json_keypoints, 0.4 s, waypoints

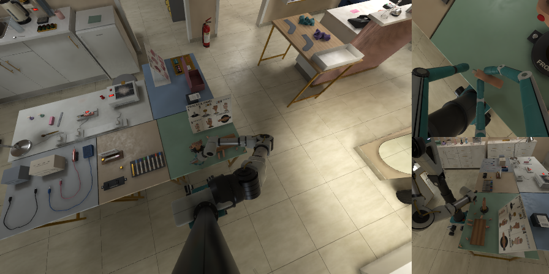R 318 -17 63, 5 49 -87, 16 -86 -48, 27, tips 0 -31 200, 13 7 200, -12 7 200. Base. Camera 30 -28 1241, 38 -13 -92, -34 -94 0
{"arm": {"points": [312.5, -75.9, 167.2, 314.6, 3.6, 74.3, 322.2, -37.0, 51.7], "thumb": [0.0, -31.0, 199.6], "index": [13.1, 6.7, 200.0], "middle": [-12.3, 7.1, 200.2]}, "base": [0.0, 0.0, 0.000]}

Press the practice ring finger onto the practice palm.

{"arm": {"points": [318.8, -99.2, 133.8, 334.6, 9.5, 83.1, 333.5, -7.7, 56.0], "index": [1.4, 4.4, 196.6], "middle": [1.6, 5.3, 196.1]}, "base": [-0.1, -0.2, 0.000]}
